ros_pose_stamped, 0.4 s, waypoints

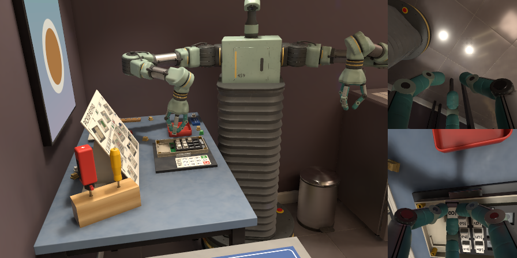R 349 -326 932, -6 -21 -98, 37 90 -21, 11, tips 0 -15 145, 13 7 146, -10 6 145. L 342 383 1048, 0 0 -100, 17 99 0, 25, tips 0 20 147, 18 -10 147, -18 -10 147. Base. Camera 1679 -31 1446, -92 -15 -35, -14 99 -4
right_pose: {position: {x: 0.3491, y: -0.3264, z: 0.9324}, orientation: {x: -0.192, y: -0.976, z: 0.107, w: 0.008}}
right_gripper: {position: 0.0115}
right_thumb: {thumb_x: 0.0000, thumb_y: -0.0154, thumb_z: 0.1454}
right_index: {index_x: 0.0125, index_y: 0.0071, index_z: 0.1457}
right_middle: {middle_x: -0.0099, middle_y: 0.0056, middle_z: 0.1446}
left_pose: {position: {x: 0.3422, y: 0.3826, z: 1.0484}, orientation: {x: 0.086, y: 0.996, z: -0.001, w: 0.000}}
left_gripper: {position: 0.0251}
left_thumb: {thumb_x: 0.0000, thumb_y: 0.0204, thumb_z: 0.1470}
left_index: {index_x: 0.0181, index_y: -0.0104, index_z: 0.1467}
left_middle: {middle_x: -0.0178, middle_y: -0.0099, middle_z: 0.1467}
base: {forward: 0.0000, left: 0.0000, turn_left: 0.000}

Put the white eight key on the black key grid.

right_pose: {position: {x: 0.3948, y: -0.2497, z: 0.9329}, orientation: {x: -0.105, y: -0.986, z: 0.127, w: 0.020}}
right_gripper: {position: 0.0000}
right_thumb: {thumb_x: 0.0000, thumb_y: -0.0072, thumb_z: 0.1415}
right_index: {index_x: 0.0013, index_y: -0.0034, index_z: 0.1377}
right_middle: {middle_x: -0.0034, middle_y: 0.0032, middle_z: 0.1415}
left_pose: {position: {x: 0.3425, y: 0.3831, z: 1.0481}, orientation: {x: 0.085, y: 0.996, z: -0.001, w: 0.000}}
left_gripper: {position: 0.0249}
left_thumb: {thumb_x: 0.0000, thumb_y: 0.0205, thumb_z: 0.1470}
left_index: {index_x: 0.0180, index_y: -0.0104, index_z: 0.1468}
left_middle: {middle_x: -0.0171, middle_y: -0.0097, middle_z: 0.1469}
